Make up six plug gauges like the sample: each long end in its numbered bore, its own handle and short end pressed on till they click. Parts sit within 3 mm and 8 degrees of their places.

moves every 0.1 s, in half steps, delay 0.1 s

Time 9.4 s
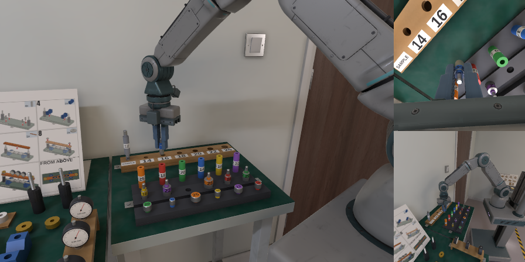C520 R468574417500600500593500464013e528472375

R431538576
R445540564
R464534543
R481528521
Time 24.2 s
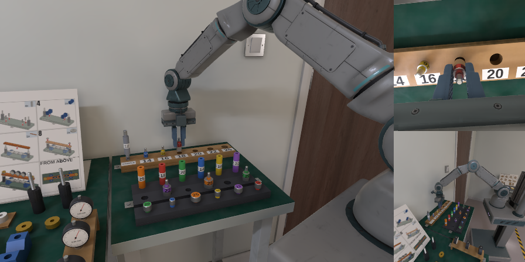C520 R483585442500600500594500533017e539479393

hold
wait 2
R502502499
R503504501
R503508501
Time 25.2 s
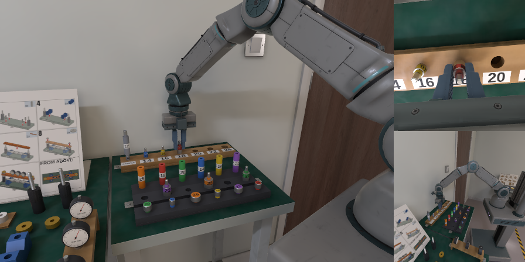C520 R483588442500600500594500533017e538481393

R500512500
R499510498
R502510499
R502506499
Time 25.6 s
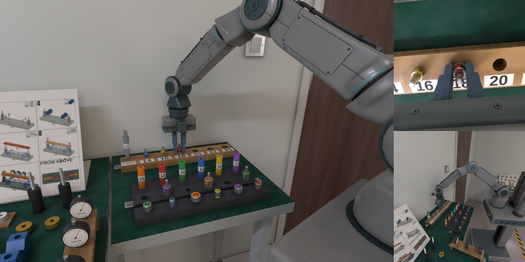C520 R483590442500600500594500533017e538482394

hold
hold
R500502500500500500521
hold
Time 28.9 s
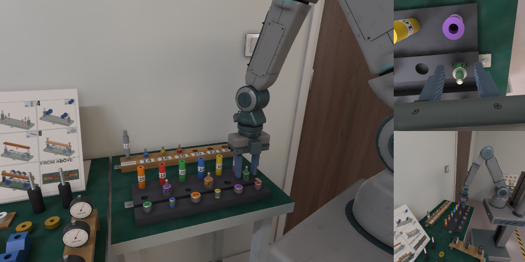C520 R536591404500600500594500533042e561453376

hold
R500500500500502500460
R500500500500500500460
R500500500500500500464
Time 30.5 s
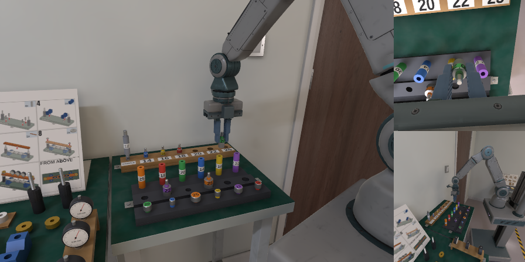C520 R515572428500600500595500532019e560455380

R423532587
R425540581
R438546568
R456546550
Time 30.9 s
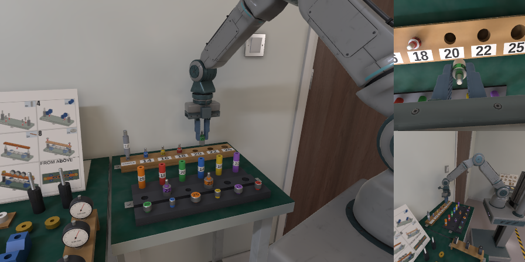C520 R500579444500600499595500532019e549470391

R478538527
R492524511
R498512501
hold
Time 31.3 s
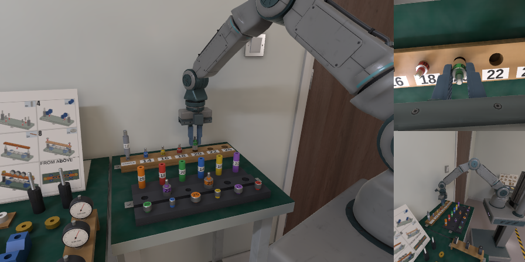C520 R497585447500600500595500532019e547476395

R502500499
hold
hold
hold
hold
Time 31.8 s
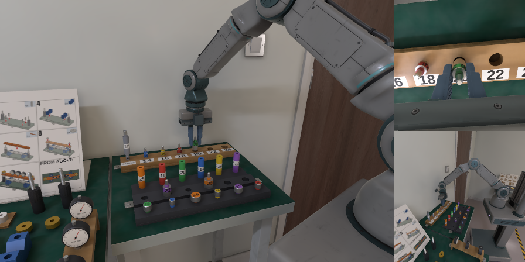C520 R497585447500600500595500532019e547475395

R500502500
R500504500
R500508500
R502510499
R502512499
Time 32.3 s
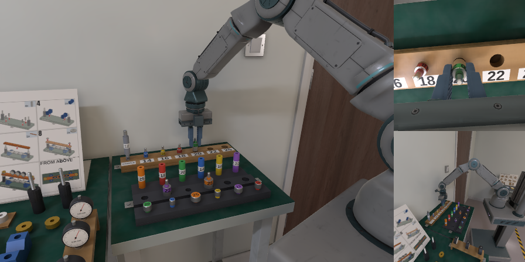C520 R497587447500600500595500532019e546476395

R500512500
R500512500
R500512500
R500510500
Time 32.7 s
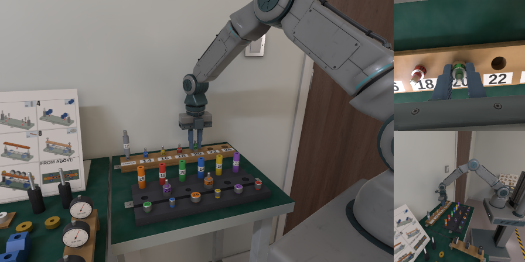C520 R497589447500600500595500532019e546478396

R500510500
hold
hold
R500502500500500500521
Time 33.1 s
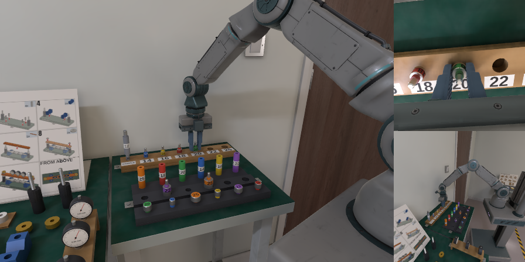C520 R497590447500600500595500533019e545478396

hold
hold
hold
hold
R500474500
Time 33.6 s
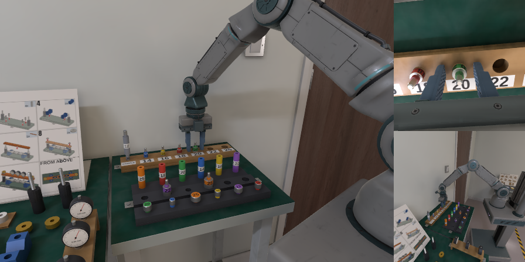C520 R497591447500600500595500533040e545478396

R499442498500500500504
R492428471
R480446431
R470468398
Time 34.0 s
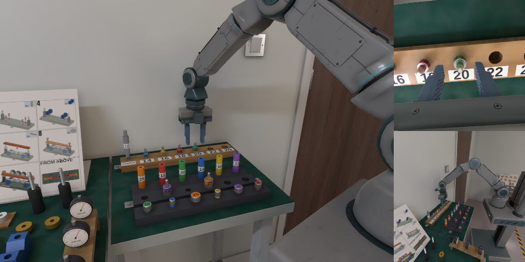C520 R496580444499600500595500533044e547470390

R467480389
R469488388e491462448
R469494388
R466496387
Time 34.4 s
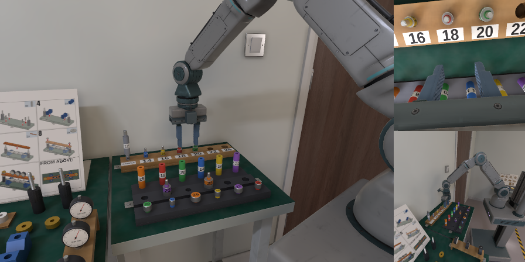C520 R490577421499600501595500532044e545462379

R466498385
R466500387
R469504388
R471508400
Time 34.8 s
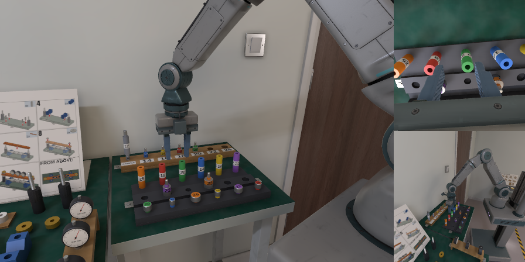C520 R483577398499600500595500532044e540458368

R475514416
R484518447
R494520476
R498514496
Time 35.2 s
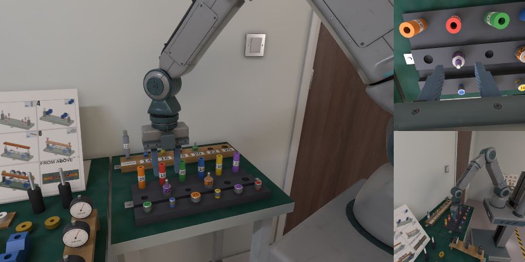C520 R479580384500600500595500532044e537458363

R501506502
hold
hold
hold
R501532502
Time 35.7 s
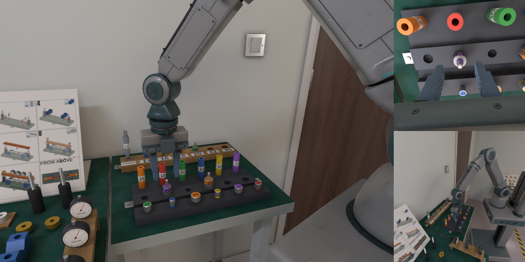C520 R479581384499600500595501532044e536458364

R501562502
R500560500
R500532500
hold
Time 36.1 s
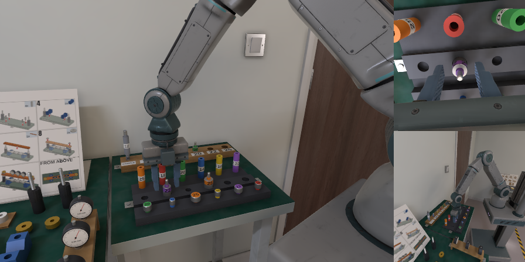C520 R479590384500600500595500532044e531464366

hold
hold
R500500500500500500460
R500500500500500500460
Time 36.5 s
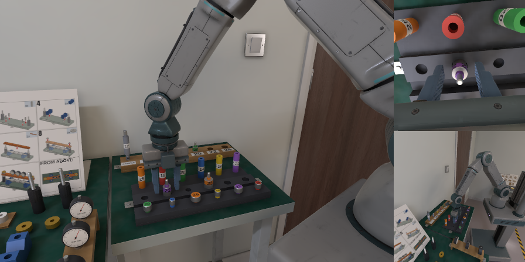C520 R479591384499600500595501532039e531464366

R500500500500500500477
hold
R500486500
R500460500
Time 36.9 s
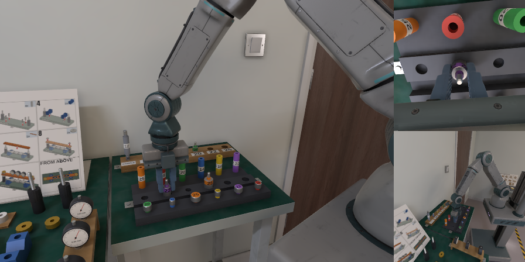C520 R479590384500600500595500532021e531463366

R504432512
R513416529
R526422554
R536442574
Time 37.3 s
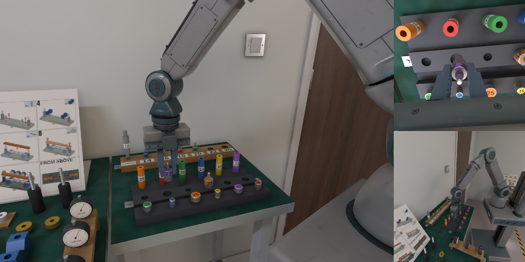C520 R481576389499600500595501533021e540456364

R543466588
R545482596
R547494600
R549502599
